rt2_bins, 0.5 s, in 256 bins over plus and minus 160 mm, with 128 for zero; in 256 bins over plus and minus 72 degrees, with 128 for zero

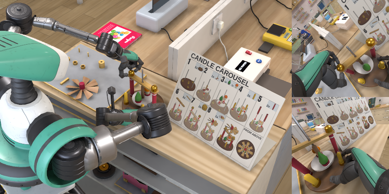R 489 59 29, 59 48 -65, 64 -77 1, 50, tips 23 3 125, 20 93 126, 6 44 72, -10 41 63, -21 39 58. L 537 168 139, 0 0 -100, -100 5 0, 19, tips 17 -23 106, 17 -71 107, 7 -44 74, -10 -41 66, -21 -40 59. Base. Camera -289 -935 1277, 47 57 -68, 77 -64 -1

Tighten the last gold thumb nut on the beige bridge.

0 128 128 128 128 128 128 122 128 128 128 128 127 128 128 128 128 128 128 128 128 128 128 126 128 129 127 127 228 204 128 128 128 128 128 128 128 128 128 128 128 128 128 129 129 128 128 128
